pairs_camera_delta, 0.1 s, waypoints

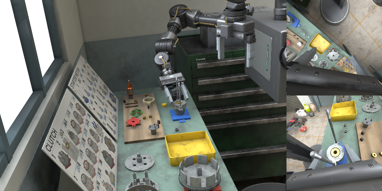R 158 15 1501, 31 84 -45, -94 21 -25, 64. L 285 -114 1051, 10 92 39, 52 28 -80, 110. Base. Camera 1490, -10 -92 -39

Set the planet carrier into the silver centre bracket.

R: position x=-2 y=-21 z=-9 rotation rx=-0.1 ry=-0.8 rz=-0.1 | L: position x=+1 y=+0 z=+0 rotation rx=-0.2 ry=+0.1 rz=+0.1 | base forward=+0 left=+0 turn_left=+0.0
